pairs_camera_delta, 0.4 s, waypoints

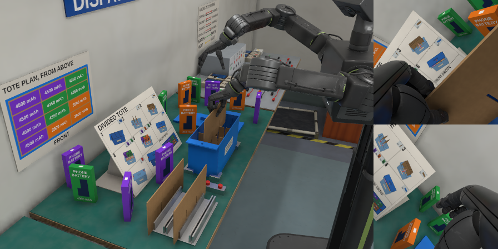R 109 -249 1489, -2 89 46, -99 -8 12, 81, tips 13 -10 103, 18 89 104, 3 90 105, -11 90 102, -24 88 86. L 114 -45 1411, -15 92 37, 92 27 -28, 0, tips 11 -30 105, 20 -39 104, 5 -40 105, -8 -34 51, -18 -32 46. Base. Camera 839, 2 -88 -47

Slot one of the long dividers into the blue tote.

R: position x=+0 y=+0 z=+0 rotation rx=+0.1 ry=+0.0 rz=+0.0 | L: position x=-1 y=+72 z=+38 rotation rx=+0.1 ry=+0.0 rz=+0.1 grip=+1 thumb thumb_x=+5 thumb_y=-26 thumb_z=-11 index index_x=-4 index_y=+12 index_z=-6 middle middle_x=-1 middle_y=+12 middle_z=-8 ring ring_x=+0 ring_y=+0 ring_z=+1 little little_x=+0 little_y=+0 little_z=+0 | base forward=+0 left=+0 turn_left=+0.0
